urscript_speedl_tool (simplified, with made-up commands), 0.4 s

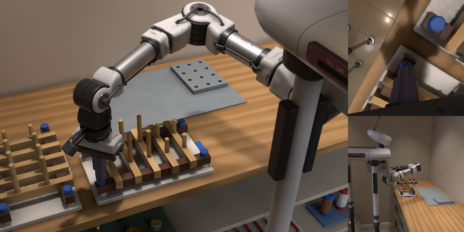R -178 776 877, -1 100 0, -93 -1 37, 0. Base. Camera 855, 0 57 82, 100 0 0

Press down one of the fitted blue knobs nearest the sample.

speedl(in_tool([0.001, 0.000, 0.026, 0.00, -0.01, 0.00]), a=5)
rq_move(254)
set_base([0.000, 0.000, 0.000])
